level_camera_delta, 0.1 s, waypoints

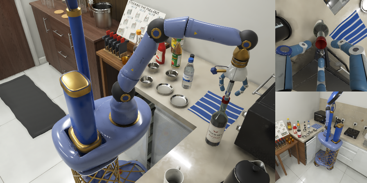R 395 670 787, 0 100 0, 51 0 86, 52, tips 0 -34 147, 30 17 147, -29 17 146. Base. Camera 1480, 0 65 76, 100 -1 0

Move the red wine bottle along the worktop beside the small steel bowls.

R497517500501500500501t500500499i500500500m499500500 B500500500
